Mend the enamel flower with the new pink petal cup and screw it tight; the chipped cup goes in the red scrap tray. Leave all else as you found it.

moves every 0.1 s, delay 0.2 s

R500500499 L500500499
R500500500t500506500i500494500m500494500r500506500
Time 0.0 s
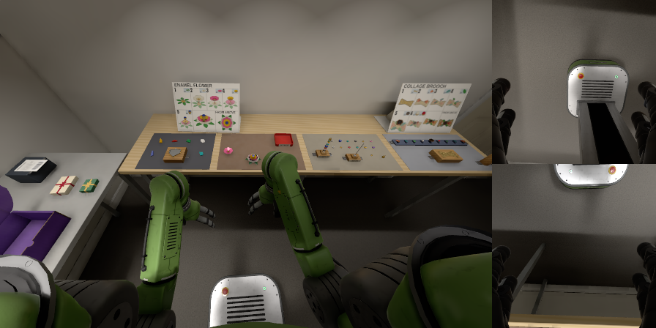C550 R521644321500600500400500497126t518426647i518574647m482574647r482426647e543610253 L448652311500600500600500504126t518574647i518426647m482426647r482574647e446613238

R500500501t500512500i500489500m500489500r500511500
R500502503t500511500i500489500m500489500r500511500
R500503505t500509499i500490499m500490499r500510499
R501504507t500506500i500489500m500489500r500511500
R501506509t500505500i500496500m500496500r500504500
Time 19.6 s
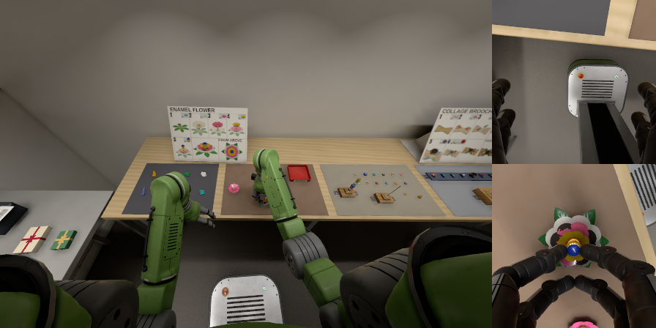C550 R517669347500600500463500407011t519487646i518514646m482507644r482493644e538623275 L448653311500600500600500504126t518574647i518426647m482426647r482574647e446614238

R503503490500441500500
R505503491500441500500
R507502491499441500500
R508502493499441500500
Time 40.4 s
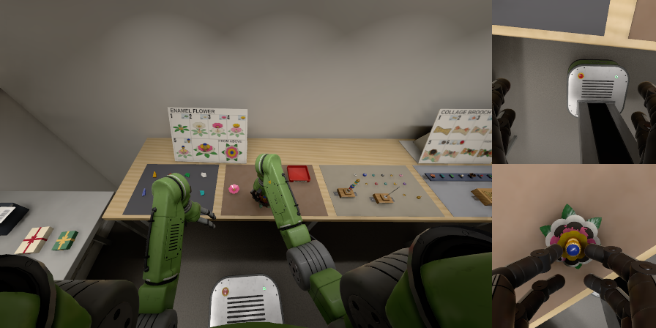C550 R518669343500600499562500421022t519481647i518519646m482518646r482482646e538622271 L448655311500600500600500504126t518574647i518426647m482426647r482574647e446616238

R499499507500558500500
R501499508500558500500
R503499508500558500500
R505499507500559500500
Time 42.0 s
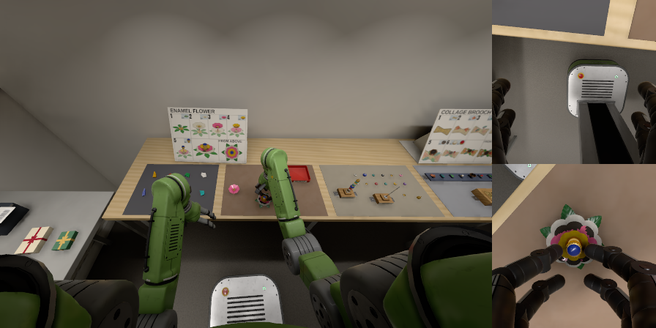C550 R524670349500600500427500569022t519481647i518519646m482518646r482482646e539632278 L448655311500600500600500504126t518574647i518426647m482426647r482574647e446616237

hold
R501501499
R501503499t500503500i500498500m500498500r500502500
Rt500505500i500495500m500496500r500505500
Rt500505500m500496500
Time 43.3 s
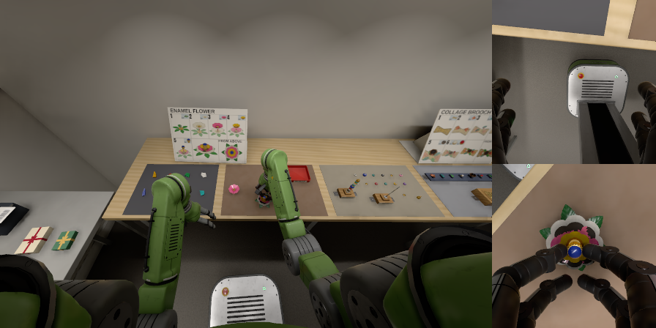C550 R525671349500600500427500568013t519487647i518515647m482509645r482492645e539633277 L448655311500600500600500504126t518574647i518426647m482426647r482574647e446616238

R500501499t499512495
R500502500501499500500
R499502500500490500500
R497502501500477500500
R494502502500461500500
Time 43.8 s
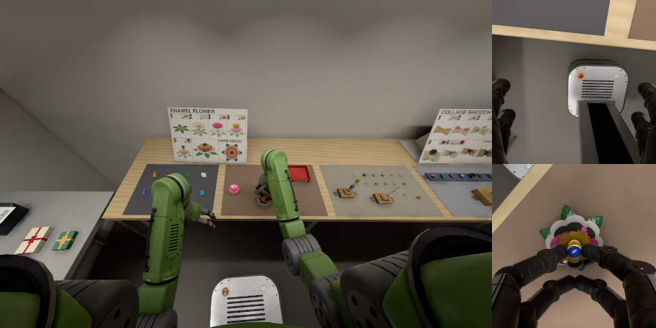C550 R524671349500600500425500567011t518488647i518515647m482507644r482495644e539633278 L448655311500600500600500504126t518574647i518426647m482426647r482574647e446616238

R492502501500449500500
R491502500500443500500
R491502498500441500500
R491502495500440500500
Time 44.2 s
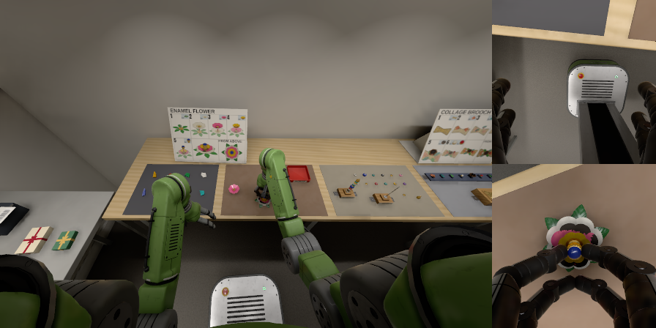C550 R522671350500600500401500512011t518487647i518515647m482507644r482495644e538631279 L448655311500600500600500504126t518574647i518426647m482426647r482574647e446616238

R492502494501441500500
R493502492501442500500
R495502490500441500500
R497502489499441500500
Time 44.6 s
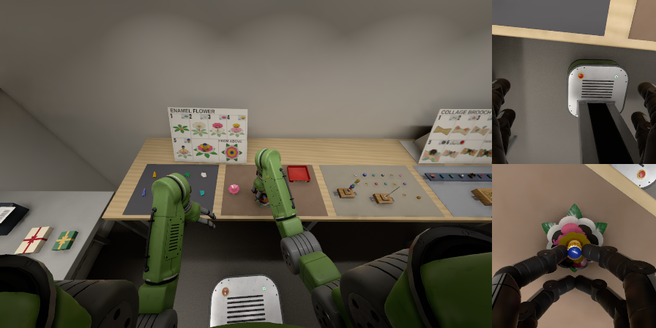C550 R519671350500600500420500440011t518488647i518515647m482507644r482495644e537629277 L448655311500600500600500504126t518574647i518426647m482426647r482574647e446616238

R498502489500441500500
R500502489500441500500
R503502489500441500500
R505502490499441500500i499484494
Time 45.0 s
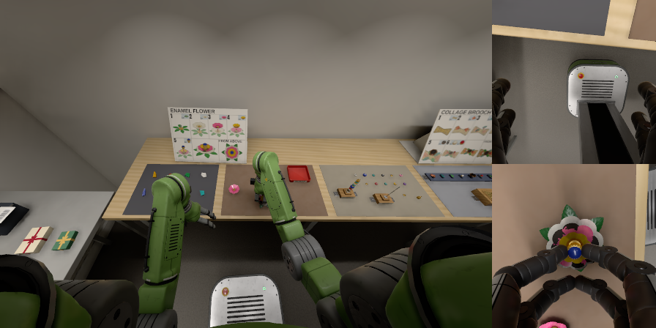C550 R517671346500600500494500400011t518488647i518515647m482507644r482495644e538627274 L448655311500600500600500504126t518574647i518426647m482426647r482574647e446616238

R507502491499441500500i499484494
R508502492500441500500t501511496i499484494
R509502494500441500500i498484494
R510502496499441500500i498484494
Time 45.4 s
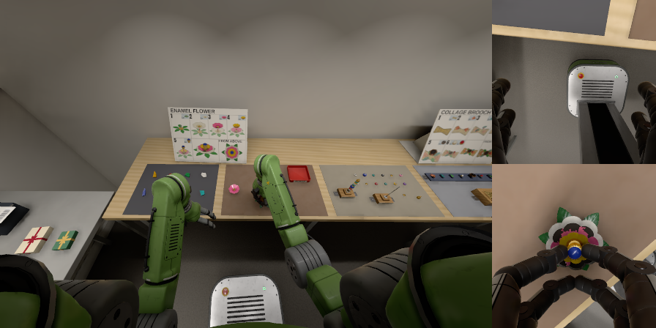C550 R519671342500600500579500439011t518487647i518515647m482507644r482495644e539623269 L448655311500600500600500504126t518574647i518426647m482426647r482574647e446616238

R510502498499443500500t500511495i498484493
R508502500500455500500i498484493
R506502500500468500500i498484493
R504502500499483500500i498484494
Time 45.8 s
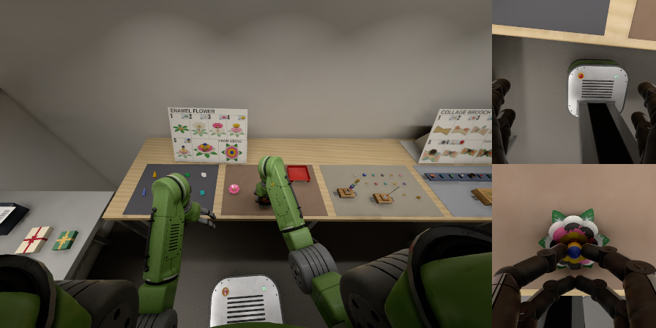C550 R522671341500600500598500518011t519487647i518515646m482507644r482495644e540620267 L448655311500600500600500504126t518574647i518426647m482426647r482574647e446616238

R502502499499494500500i498484494
Ri498485494
Ri498485494
R501501499t500511496i498485494m500494497r500507497
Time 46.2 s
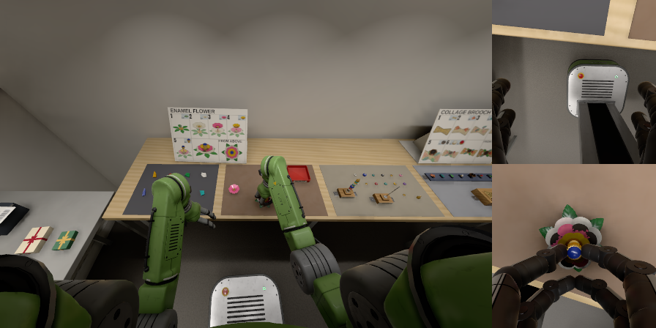C550 R523671342500600500592500538011t519487647i518514646m482507644r482495644e541619267 L448655311500600500600500504126t518574647i518426647m482426647r482574647e446616238

R501498499t500510496i498487495m500495498r500505497
R501495499t500509497i498488496m500496499r500504499
R500491499t500508497i498489496m500497499r500503499
R500489499i498489496
R500490499i498490496m500498499r500503499
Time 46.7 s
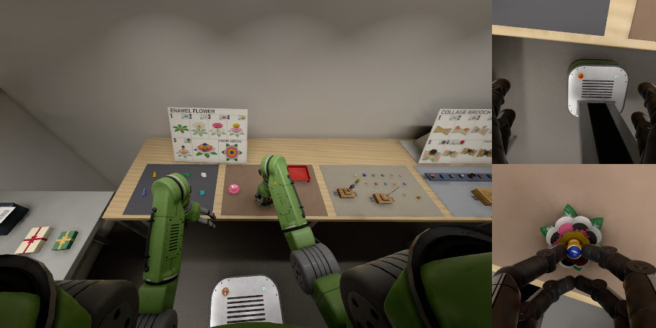C550 R523670341500600500592500538012t519487647i518515647m482507644r482494644e541619267 L448655311500600500600500504126t518574647i518426647m482426647r482574647e446616238

R500491499i498490496
Rt500507497i498490496r500502499
R501498499i498490496
Ri498490496
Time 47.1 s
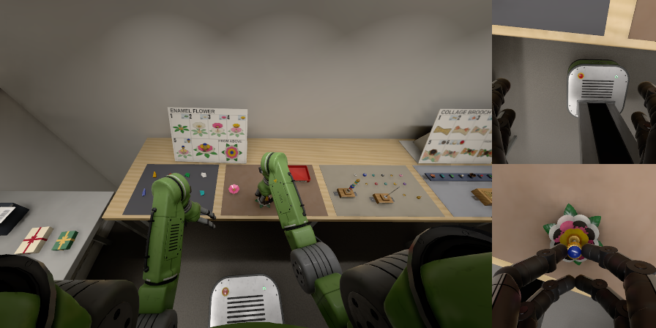C550 R523666341500600500592500538012t519487647i518515647m482507644r482494644e540617268 L448655311500600500600500504126t518574647i518426647m482426647r482574647e446616238

Ri498490496m500498499
R501499499500501500500i498490497
R505499498500505500500i498490497
R510499498500511500500i498490496
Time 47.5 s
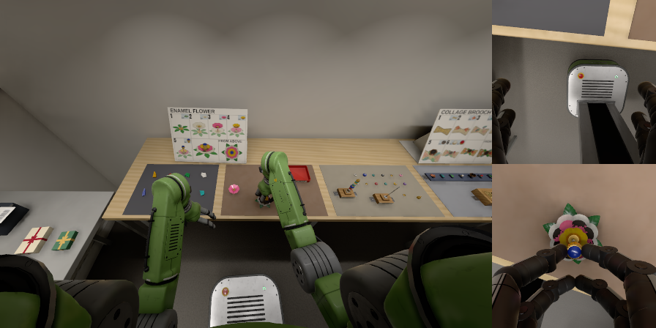C550 R523666341500600500592500538012t519487647i518515647m482507644r482494644e540617267 L448655311500600500600500504126t518574647i518426647m482426647r482574647e446616238

R519499497501519500500i498490496
R529499496501524499500i498490496
R537502494500525499500i498490496
R540505495499523500500i497490496
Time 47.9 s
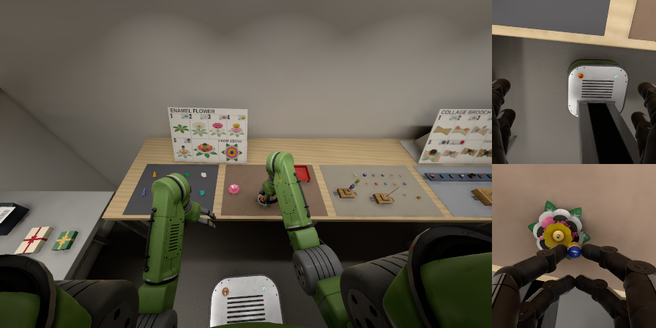C550 R531666340500600501599500513012t519487647i518515647m482507644r482494644e542618265 L448655311500600500600500504126t518574647i518426647m482426647r482574647e446616238

R533512495500516500500i497490496
R521518497500509500500i497490497
R510519498i497490497
R503514499i497490497
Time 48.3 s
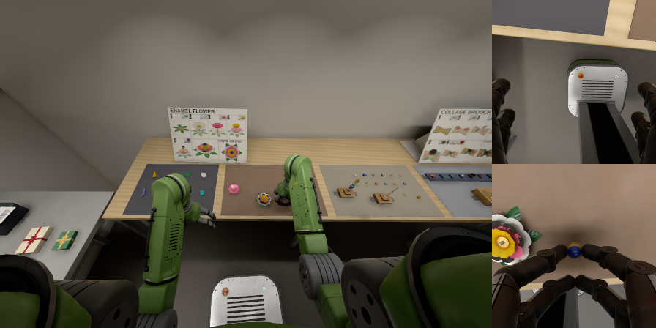C550 R544669338500600500599500490012t519487647i518515646m482507644r482494644e544620263 L448655311500600500600500504126t518574647i518426647m482426647r482574647e446616238

R500509499i497490496
R499506499501500499500i497490496
Ri497490496
Ri497490496
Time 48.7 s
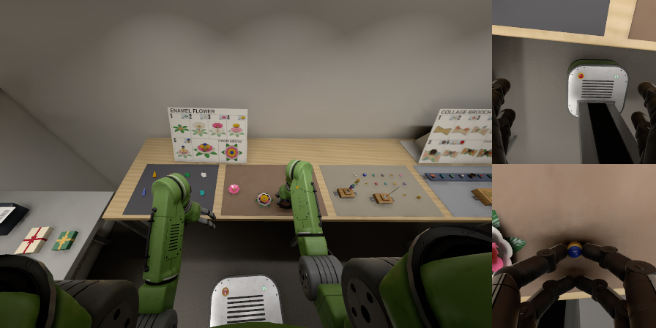C550 R546675338500600500599500488012t519487647i518515647m482507644r482494644e545623262 L448655311500600500600500504126t518574647i518426647m482426647r482574647e446616238

Ri497490496
Ri497490497
Rt500505498i498492497m500499499r500501499
Rt500502500i499497500m500499500r500501500
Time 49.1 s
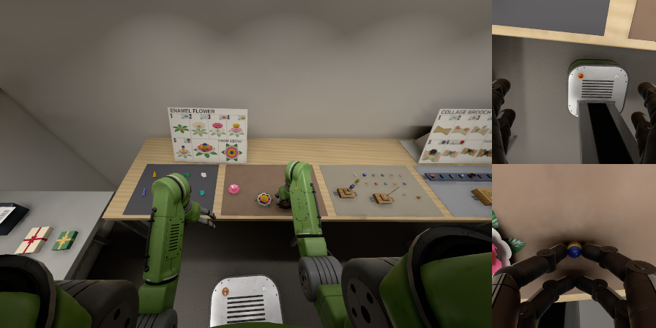C550 R545676338500600500599500488012t519487647i518515647m482507644r482494644e545623262 L448655311500600500600500504126t518574647i518426647m482426647r482574647e446616238

Rt500499500i500501500m500501500r500499500
Rt500499500i500501500m500501500r500499500
Rt500498499i500502499m500502500r500498500
Rt500498500i500502500m500503500r500497500
Rt500496500i500504500m500504500r500496500
Ri500502500m500505501r500493501
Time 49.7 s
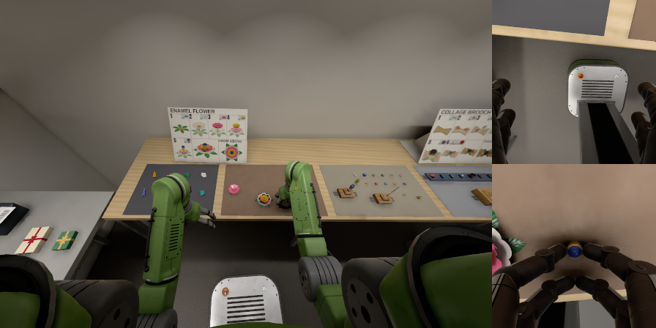C550 R545676338500600500599500488017t519485647i518517647m482509644r482492644e545623262 L448655311500600500600500504126t518574647i518426647m482426647r482574647e446616238

Ri500501500m500506502r500493502
Ri500499500m500505502r500494502
R500499499t500498500i500501500m500506501r500494501
R500494499m500505501r500495501
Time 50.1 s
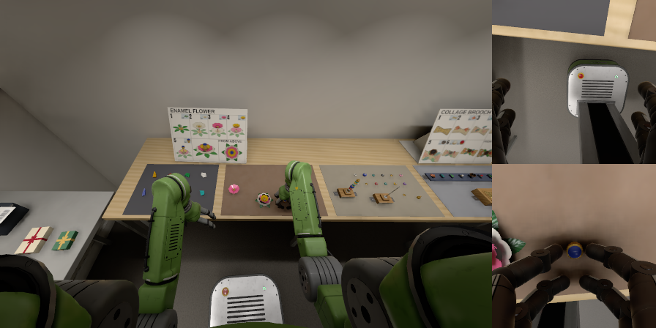C550 R545676338500600500599500488022t519481647i518520647m482514645r482486645e545623262 L448655311500600500600500504126t518574647i518426647m482426647r482574647e446616238

R499487499r500496500
R494480501
R485476504
R470481508m500501500
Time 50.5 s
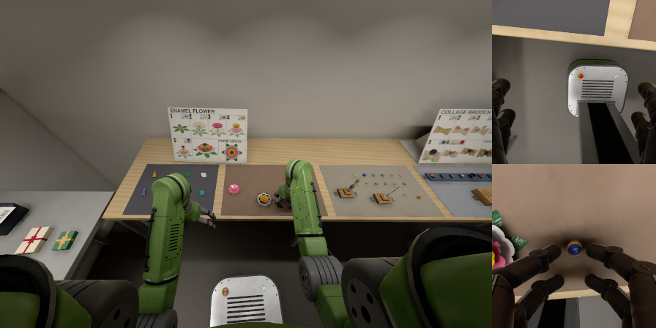C550 R545673338500600500599500488025t519480647i518520647m482520647r482480647e545622262 L448655311500600500600500504126t518574647i518426647m482426647r482574647e446616238

R459490510
R458497510
R464499509
R474500507
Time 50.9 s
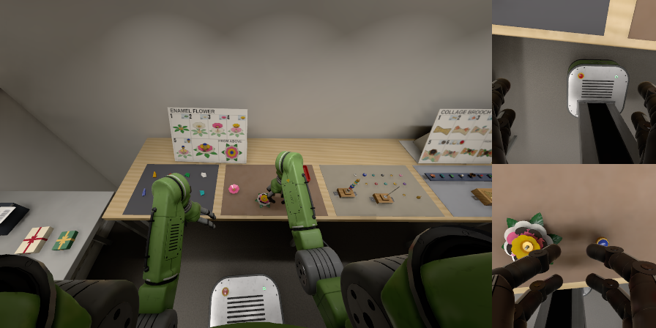C550 R532666342501600500599499488025t519479647i518521647m482521647r482479646e541619269 L448655311500600500600500504126t518574647i518426647m482426647r482574647e446616238

R484499504
R492499500
hold
hold
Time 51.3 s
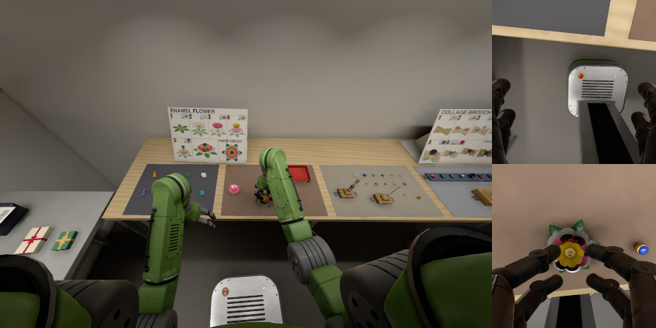C550 R522666345501600500599499488025t519479647i518521647m482521647r482479646e539619272 L448655311500600500600500504126t518574647i518426647m482426647r482574647e446616237

R501500500
hold
R500504500
R500508499
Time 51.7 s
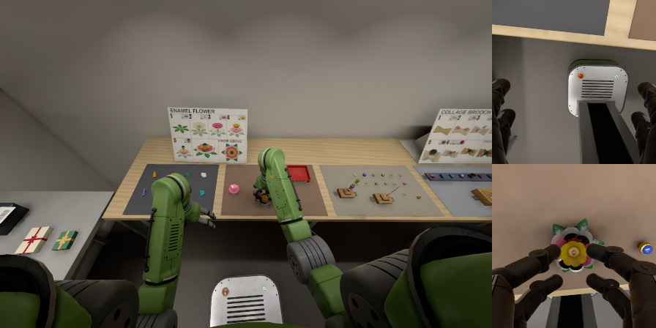C550 R521666346500600500599500488025t519479647i518521647m482521647r482479646e539619272 L448655311500600500600500504126t518574647i518426647m482426647r482574647e446616238

R501511499
R501511499
R500509499
R500506499
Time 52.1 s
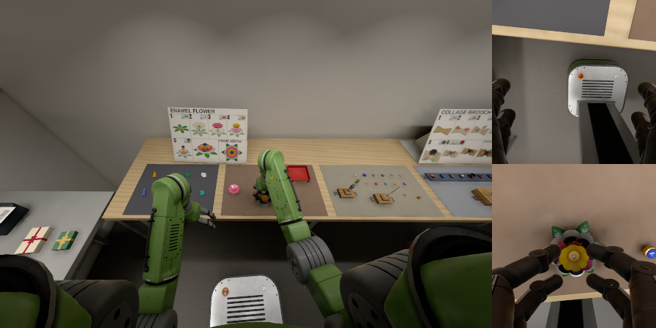C550 R522670346500600500599500488025t519479647i518521647m482521647r482479646e539621272 L448655311500600500600500504126t518574647i518426647m482426647r482574647e446616238

hold
hold
hold
Rt500506500i500495500m500495500r500505500
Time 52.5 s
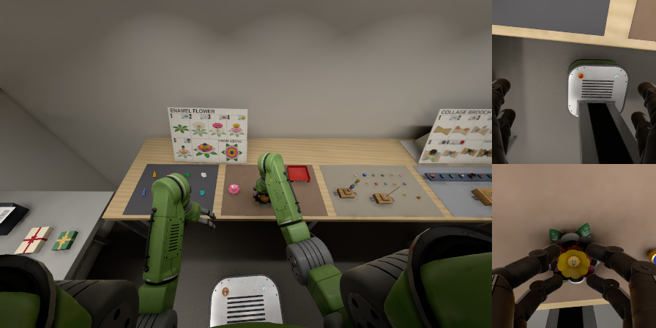C550 R521672346500600500599500488025t519479647i518521647m482521647r482479646e539622272 L448655311500600500600500504126t518574647i518426647m482426647r482574647e446616238

hold
Rt500506500i500495500m500495500
Rt500506500i500494500m500494500r500505500
Rt500506500i500495500m500495500r500505500
Rt500506500i500494500m500494500
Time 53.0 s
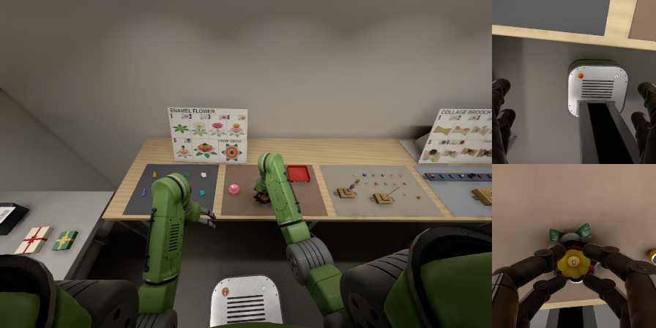C550 R521672346500600500599500488015t519485647i518516647m482517647r482484646e539622272 L448655311500600500600500504126t518574647i518426647m482426647r482574647e446616238

Rt500506500i500494500m500500499r500505500
Rt500505500i500494500r500505500
Ri500494500r500505500
Rr500506499
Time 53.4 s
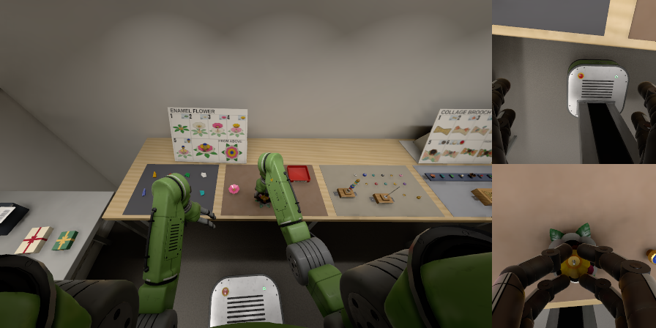C550 R521672346500600500599500488002t519492647i518510647m482512647r482488647e539622272 L448655311500600500600500504126t518574647i518426647m482426647r482574647e446616238

R501502499r500507499
Rt500505498i500492497m500496499r500506498
Rt500508496i500487494m500491497r500511495
hold
